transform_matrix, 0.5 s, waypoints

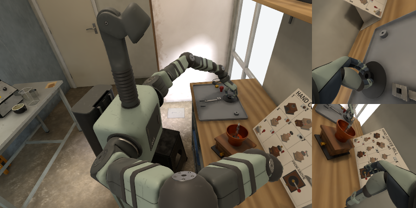R 522 -39 174, 1 0 -100, 56 83 1, 81, tips 13 -10 103, 18 89 104, 3 90 105, -11 90 102. L 451 630 32, 0 1 -100, -95 30 0, 20, tips 13 -23 104, 20 -55 105, 5 -57 105, -8 -34 49. Base. Camera 328 -438 780, -30 74 -61, 95 29 -12
right matrix: -0.832 0.555 0.010 0.522 0.555 0.832 0.000 -0.039 -0.008 0.006 -1.000 0.174; gripper: 0.081; thumb: 0.013 -0.010 0.103; index: 0.018 0.089 0.104; middle: 0.003 0.090 0.105; ring: -0.011 0.090 0.102
left matrix: -0.298 -0.955 -0.002 0.451 -0.955 0.297 0.007 0.630 -0.006 0.004 -1.000 0.032; gripper: 0.020; thumb: 0.013 -0.023 0.104; index: 0.020 -0.055 0.105; middle: 0.005 -0.057 0.105; ring: -0.008 -0.034 0.049
base: 0.000 0.000 0.000

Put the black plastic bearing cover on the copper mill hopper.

right matrix: -0.830 0.558 0.010 0.522 0.558 0.830 0.000 -0.040 -0.008 0.006 -1.000 0.174
left matrix: -0.300 -0.954 -0.003 0.450 -0.954 0.300 0.002 0.598 -0.001 0.003 -1.000 0.082; gripper: 0.005; thumb: 0.014 -0.036 0.101; index: 0.019 -0.049 0.103; middle: 0.005 -0.050 0.103; ring: -0.008 -0.035 0.048
base: -0.001 0.000 0.000
